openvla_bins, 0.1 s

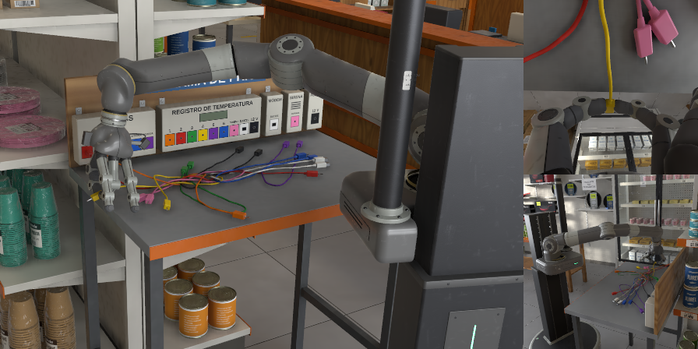R -381 52 1677, -21 96 17, 55 26 -79, 9, tips 0 -18 156, 30 127 154, 0 14 158, -30 126 155. Camera 687, 4 -93 -36

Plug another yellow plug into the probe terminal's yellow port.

131 114 127 124 141 134 0 128 128 128 128 128 128 128 128 128 128 128 128
